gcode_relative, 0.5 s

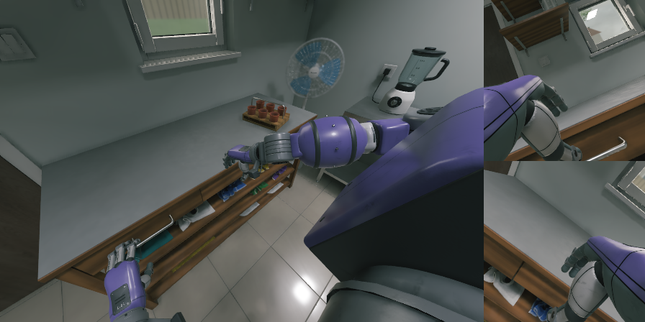R 464 -308 903, 21 2 -98, 98 8 21, 60, tips 15 9 124, 21 85 125, 4 85 125, -13 85 122. L 444 43 833, 72 -26 -64, -67 0 -75, 60, tips 15 -9 125, 21 -84 126, 4 -84 125, -13 -85 122. Base. Head -42 42. Camera 150 -56 1316, 55 -50 -67, -67 -74 0

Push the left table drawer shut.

M2
